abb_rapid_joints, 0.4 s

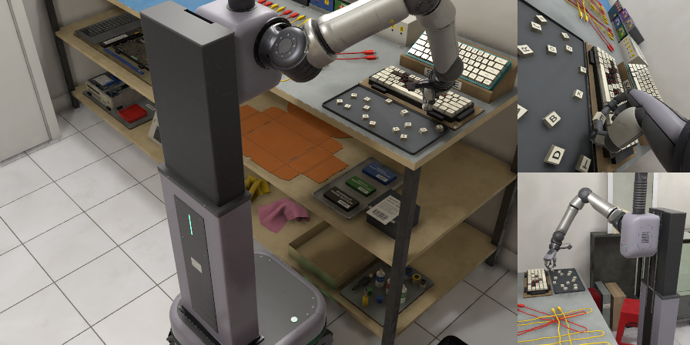R joints 135 37 -6 104 -135 22 58, 471 -248 43, 0 0 -100, 68 73 0, 6, tips 15 26 91, 15 50 92, 5 38 53, -8 36 47. Torso joints 800. Base. Camera -784 -1043 976, 50 60 -62, 75 -66 -4
MoveAbsJ [135.4,36.9,-5.9,104.4,-134.5,22.3,57.8], vmax, fine, tool0;
g_MoveTo 6.0;
Set_thumb [15.1,25.5,90.7];
Set_index [15.0,50.4,92.1];
Set_middle [5.5,37.9,52.8];
Set_ring [-8.3,35.6,47.3];
Set_torso [799.8];
Set_base [0.0,0.0,0.0];

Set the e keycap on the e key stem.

MoveAbsJ [122.7,39.9,25.7,105.8,-124.9,-19.4,74.1], vmax, fine, tool0;
g_MoveTo 0.0;
Set_thumb [15.5,32.0,88.1];
Set_index [16.1,43.5,88.7];
Set_middle [5.5,38.3,52.3];
Set_ring [-8.3,36.0,46.8];
